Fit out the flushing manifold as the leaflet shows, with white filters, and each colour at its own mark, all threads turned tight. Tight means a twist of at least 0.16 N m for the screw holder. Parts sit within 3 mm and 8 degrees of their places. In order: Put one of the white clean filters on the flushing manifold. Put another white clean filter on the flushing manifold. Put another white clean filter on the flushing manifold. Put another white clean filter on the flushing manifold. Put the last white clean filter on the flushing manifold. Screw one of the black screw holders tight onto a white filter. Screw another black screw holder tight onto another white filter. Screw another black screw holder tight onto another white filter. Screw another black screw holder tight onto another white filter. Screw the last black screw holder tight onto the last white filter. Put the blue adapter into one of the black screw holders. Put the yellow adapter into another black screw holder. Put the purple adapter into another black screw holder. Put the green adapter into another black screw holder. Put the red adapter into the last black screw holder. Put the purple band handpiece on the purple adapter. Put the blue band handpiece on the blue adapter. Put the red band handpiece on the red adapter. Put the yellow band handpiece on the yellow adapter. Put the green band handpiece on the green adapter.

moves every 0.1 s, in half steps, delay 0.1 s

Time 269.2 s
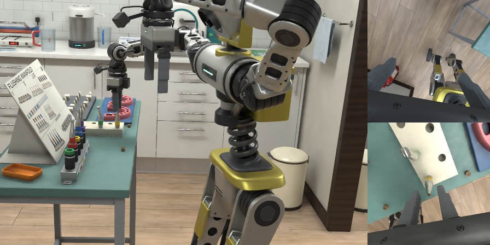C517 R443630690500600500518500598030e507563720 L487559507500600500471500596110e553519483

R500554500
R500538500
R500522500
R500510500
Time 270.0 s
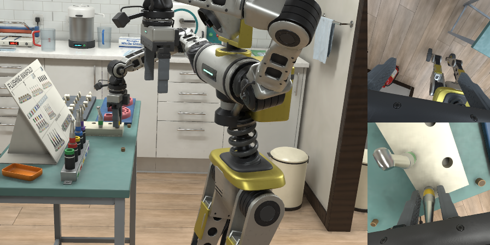C517 R443644690500600500518500598030e504564719 L487559507500600500471500596110e553519483

hold
hold
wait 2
R500482500
R500464500e514502505
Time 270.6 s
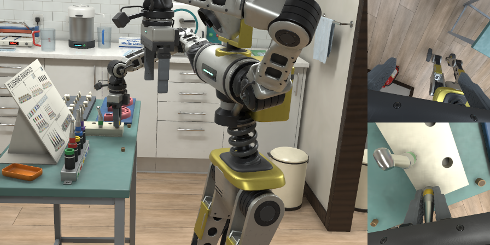C517 R443644690500600500518500598017e504564719 L487559507500600500471500596110e553519483

R500458500
R500464500
R500480500
hold
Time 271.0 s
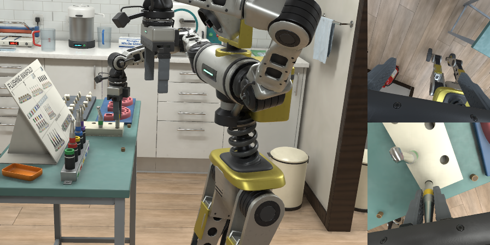C517 R443636690500600500518500598017e507564720 L487559507500600500471500596110e553519483

hold
R496484483500512500500
R490466462500524500500
R489458434502536501500
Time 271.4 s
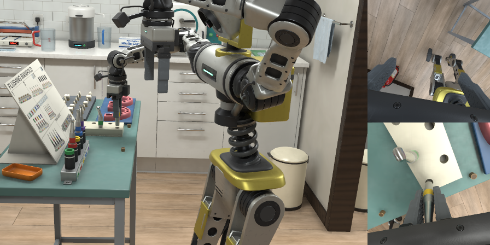C517 R443634689500600500522500598017e506564720 L487559508500600500471500596110e553519483

R489462413500548500500
R494466401500554500500
R498468400500558500500
R499472398500558500500
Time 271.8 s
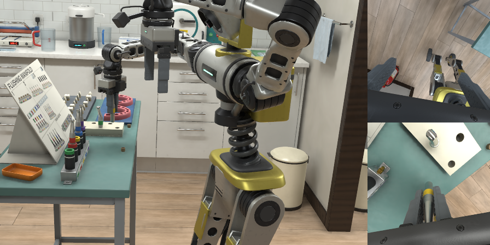C517 R441625671500600500552500585017e496566717 L487559507500600500471500596110e553519483

R498474397498558499500
R493478396498558499500e416514450
R488480396500560500500e414510440
R477480399500562500500e416508432
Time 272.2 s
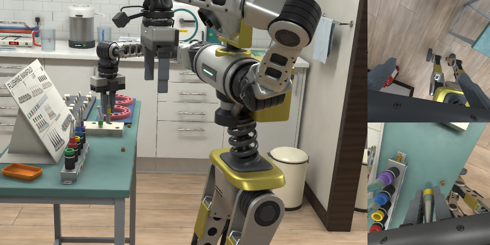C517 R440620649500600500583500556017e479570709 L487559507500600500471500596110e553519483

R465482403499562502500e423504427
R452488410499560502500
R439492417500556500500
R435500432500550500500
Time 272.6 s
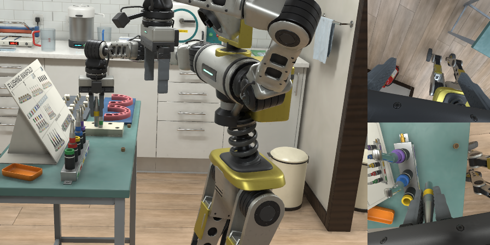C517 R432616628500600500599500513017e461571693 L487559507500600500471500596110e553519483

R437508450499540502500
R457518470499524502500
R480524490499510502500
R494518500
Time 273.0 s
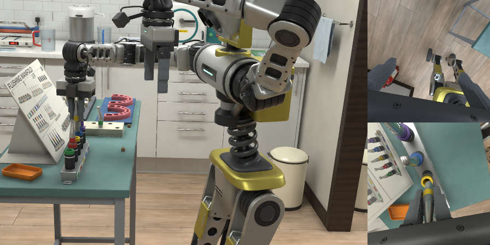C517 R419618617500600500599500484017e453572679 L486559507500600500471500596110e553519483

R499506502
hold
hold
R502506501
R502512501
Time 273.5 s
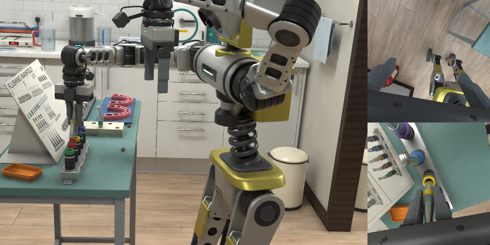C517 R419620616500600500598500483017e453573679 L487559507500600500471500596110e553519483

R499512502
R500510500
R500510500
R500510500
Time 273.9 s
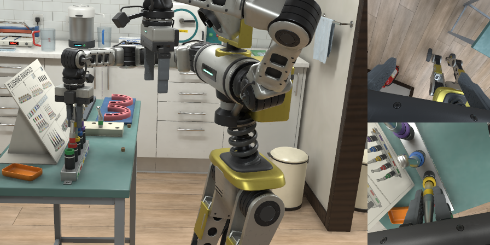C517 R419622617500600500598500483017e453574680 L486559507500600500471500596110e553519483

R500506500
hold
hold
R500508500
